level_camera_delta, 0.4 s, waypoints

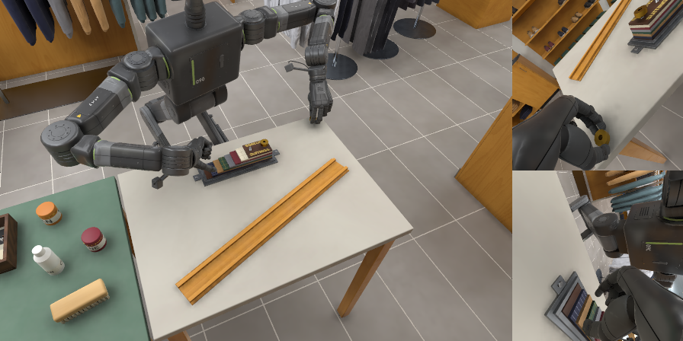R -148 817 726, 57 79 24, -40 0 92, 26, tips 15 18 125, 16 74 125, 7 44 74, -10 40 66, -21 39 59. L 212 855 982, 0 100 0, -15 0 99, 21, tips 15 -26 124, 24 -62 126, 6 -62 126, -10 -40 66, -21 -39 60. Base. Camera 872, 0 76 65, 100 0 0

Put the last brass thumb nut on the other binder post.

R500500500500500500501t500500500i500500500m500500500l500500499 L481464483500496500483t502484496i499507498m500506497r500500497l501500497 B500500500
